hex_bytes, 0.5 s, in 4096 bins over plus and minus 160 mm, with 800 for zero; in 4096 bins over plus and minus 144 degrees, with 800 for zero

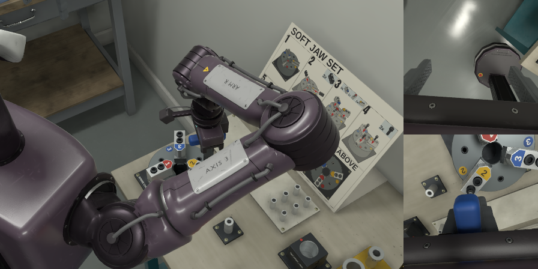R 20 922 695, 1 100 0, -24 0 97, 19. L -379 759 1021, 0 100 0, 86 0 -51, 110. Base. Camera 1973, 1 78 63, 100 -1 0

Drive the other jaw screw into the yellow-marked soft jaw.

8007FE7FF7FF800482FFC800800800800800800000800800800
